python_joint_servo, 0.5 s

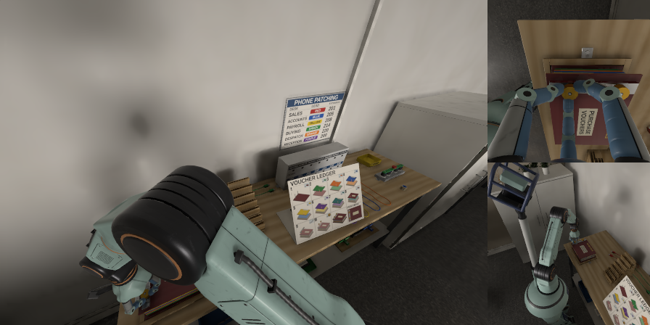R joints -47 38 97 -5 42 81, 353 389 88, 0 -1 -100, 87 -50 0, 18, tips 0 -17 145, 18 7 146, -13 7 145. Torso joints 318. Base. Camera 49 174 738, 75 -33 -57, -40 -91 0
arm.servo_j([-0.827, 0.668, 1.699, -0.083, 0.733, 1.409])
arm.gripper.move(0.018)
arm.move_thumb(0.000, -0.017, 0.145)
arm.move_index(0.018, 0.007, 0.146)
arm.move_middle(-0.013, 0.007, 0.145)
torso.move(0.318)
base.move(0.000, 0.000, 0.000)

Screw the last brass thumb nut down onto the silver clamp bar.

arm.servo_j([-0.829, 0.668, 1.692, -0.091, 0.741, 1.642])
arm.gripper.move(0.004)
arm.move_thumb(0.001, 0.000, 0.136)
arm.move_index(-0.009, 0.000, 0.132)
arm.move_middle(0.004, -0.006, 0.134)
